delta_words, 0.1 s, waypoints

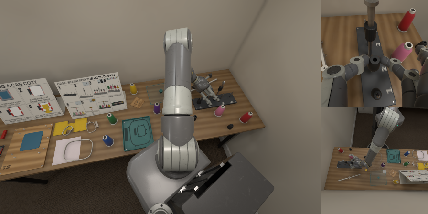R 382 837 658, 78 63 -3, -2 -3 -100, 22, tips 0 -23 176, 30 95 176, 0 22 178, -30 99 175. Base. Head -36 58. Camera 981, 0 85 53, 100 0 0

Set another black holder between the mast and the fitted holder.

R right 1 down 15 away 1 tipaway 0 close 14t500509497i500500500m500486495r500499500
